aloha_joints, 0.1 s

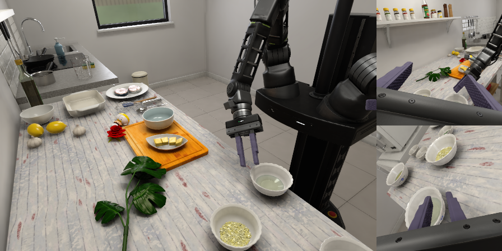R joints -50 47 -35 123 125 42 57, 508 122 938, 41 70 -58, 63 -68 -38, 30. L joints -23 -37 -75 128 40 68 36, 359 347 1170, 72 -69 -7, -66 -64 -39, 110. Torso joints 595. Camera 935 505 1394, -43 -75 -50, -85 52 -5
[-0.406, -0.651, -1.304, 2.226, 0.694, 1.194, 0.629, 1.00, -0.880, 0.818, -0.609, 2.151, 2.177, 0.733, 0.991, 0.27, 0.595]

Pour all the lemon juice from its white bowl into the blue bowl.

[-0.407, -0.651, -1.305, 2.227, 0.694, 1.194, 0.627, 1.00, -0.881, 0.925, -0.585, 2.093, 2.265, 0.761, 0.963, 0.27, 0.595]
